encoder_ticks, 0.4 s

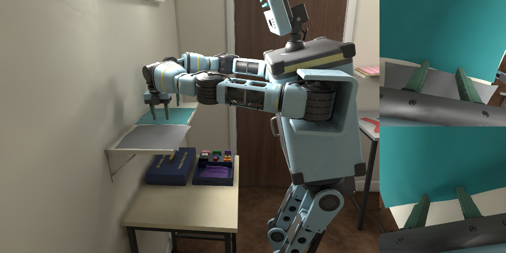R joints 106 36 -87 65 -82 93 -61, 587 -277 357, 0 14 -99, 100 0 0, 50. L joints 106 -13 -82 28 -88 93 -50, 587 -51 365, -1 -13 -99, -100 0 1, 49. Torso joints 501. Base. Camera 230 1091 751, 18 -92 -35, -98 -17 -8
3256,2461,1058,2782,1112,3104,1356,50,3259,1905,1114,2362,1049,3101,1484,49,501,0,0,2048

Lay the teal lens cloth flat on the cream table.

3254,2460,1062,2778,1118,3101,1353,50,3258,1871,1114,2300,1050,3094,1457,49,501,0,0,2048
